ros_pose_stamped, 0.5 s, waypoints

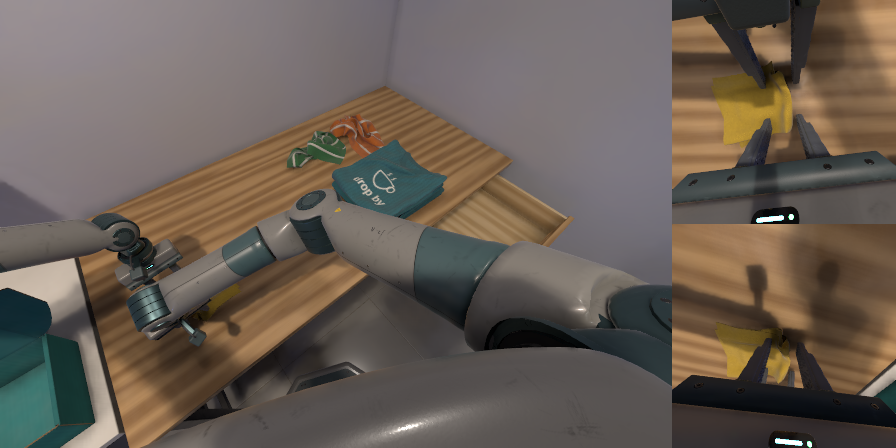R 425 297 821, 27 14 -95, -48 88 -1, 47. L 498 334 819, -19 -10 -98, -48 88 0, 46. Base. Head -15 55. Camera 125 -15 1546, 55 -15 -82, -26 -97 0
right_pose: {position: {x: 0.4248, y: 0.2967, z: 0.8209}, orientation: {x: -0.245, y: 0.957, z: 0.035, w: 0.150}}
right_gripper: {position: 0.0465}
left_pose: {position: {x: 0.4978, y: 0.3345, z: 0.8192}, orientation: {x: 0.247, y: -0.963, z: 0.026, w: 0.103}}
left_gripper: {position: 0.0461}
base: {forward: 0.0000, left: 0.0000, turn_left: 0.000}
head: {pan: -0.262, tilt: 0.959}

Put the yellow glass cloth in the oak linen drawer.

right_pose: {position: {x: 0.4221, y: 0.3013, z: 0.8206}, orientation: {x: -0.245, y: 0.957, z: 0.036, w: 0.153}}
right_gripper: {position: 0.0238}
left_pose: {position: {x: 0.4947, y: 0.3393, z: 0.8193}, orientation: {x: 0.247, y: -0.963, z: 0.027, w: 0.104}}
left_gripper: {position: 0.0234}
base: {forward: -0.0001, left: -0.0002, turn_left: 0.000}
